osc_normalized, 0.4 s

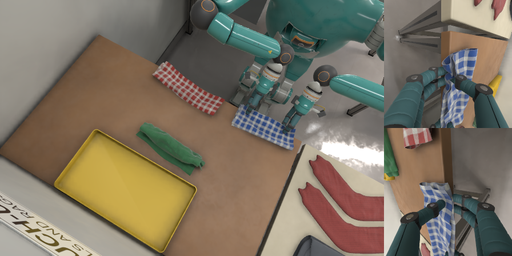R 513 -46 807, 64 -1 -77, -77 1 -64, 10, tips 0 -13 144, 12 14 145, -12 13 145. L 513 111 808, 66 0 -75, 75 -1 66, 0, tips 0 9 143, 12 -6 144, -12 -7 144. Base. Camera 974 -109 1669, -31 -10 -95, -49 87 7

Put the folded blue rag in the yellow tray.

[-0.015, -0.004, 0.004, 0.000, 0.000, 0.000, 1.00, 0.000, 0.089, -0.048, 0.000, -0.073, -0.033, 0.000, -0.073, -0.034, -0.006, 0.000, 0.008, 0.000, 0.000, 0.000, 1.00, 0.000, -0.019, -0.016, 0.000, 0.017, -0.014, 0.000, 0.019, -0.010, 0.000, 0.000, 0.000]
